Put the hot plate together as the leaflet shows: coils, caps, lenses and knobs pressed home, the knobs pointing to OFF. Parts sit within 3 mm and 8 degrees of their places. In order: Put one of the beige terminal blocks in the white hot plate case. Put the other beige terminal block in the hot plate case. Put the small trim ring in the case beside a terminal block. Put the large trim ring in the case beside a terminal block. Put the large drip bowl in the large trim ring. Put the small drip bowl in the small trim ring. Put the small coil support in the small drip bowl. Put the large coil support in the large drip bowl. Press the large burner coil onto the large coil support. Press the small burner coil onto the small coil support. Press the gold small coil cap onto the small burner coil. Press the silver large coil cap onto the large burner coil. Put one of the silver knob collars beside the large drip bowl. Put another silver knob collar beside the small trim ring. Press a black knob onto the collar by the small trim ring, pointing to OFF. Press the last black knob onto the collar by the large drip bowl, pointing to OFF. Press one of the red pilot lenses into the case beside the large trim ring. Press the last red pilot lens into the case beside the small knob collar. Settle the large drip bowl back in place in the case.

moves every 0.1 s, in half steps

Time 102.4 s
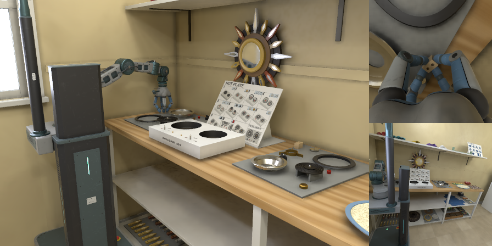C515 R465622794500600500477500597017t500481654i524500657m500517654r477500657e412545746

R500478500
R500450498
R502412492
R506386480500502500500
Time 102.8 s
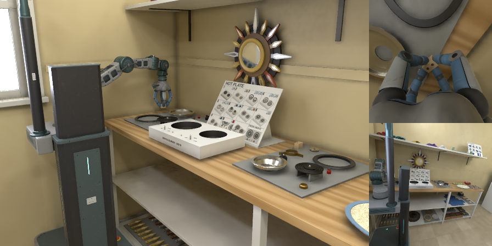C515 R465609793500600500477500597017t500481654i524500657m500517654r477500657e412542745

R513384454500510500500
R523400424500522500500
R529424398500528500500
R532446384500528502500
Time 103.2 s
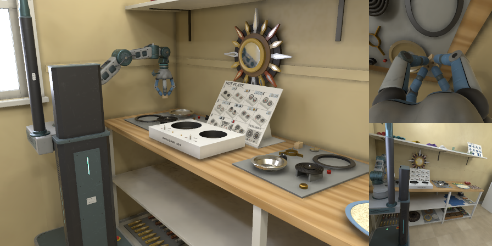C515 R470590776501600501493499600015t500482654i524500657m500516654r476500657e411531736

R534464378498528502500t500506498m500490495
R538474373498528502500i478499488r522499488
R538480373498528500500
R538484369500528500500
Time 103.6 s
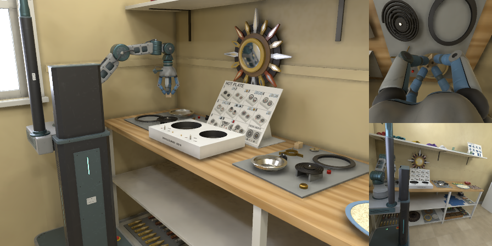C515 R478585750500600500513500599015t500482655i524500657m500516654r477500657e411523723

R536488371500526500500
R538492371500526500500
R538496373498528500500
R538498371498528500500
